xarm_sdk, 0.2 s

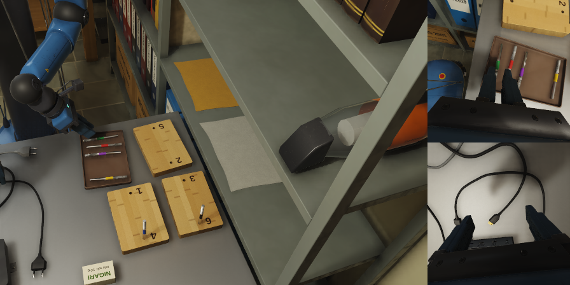R 558 -162 100, 0 0 -100, 0 100 0, 94. L 434 130 54, 9 59 -80, 100 -8 5, 16. Camera 1306 -16 1035, -55 36 -76, 42 90 12
right.set_servo_cartesian([557.8, -162.0, 99.5, -180.0, 0.0, -180.0])
right.set_gripper_position(850)
left.set_servo_cartesian([433.7, 129.8, 54.0, 176.3, -36.2, 87.5])
left.set_gripper_position(142)

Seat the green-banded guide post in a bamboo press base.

right.set_servo_cartesian([557.9, -162.1, 99.4, -180.0, 0.0, -180.0])
left.set_servo_cartesian([431.6, 128.2, 50.1, 179.2, -39.1, 83.2])
left.set_gripper_position(137)
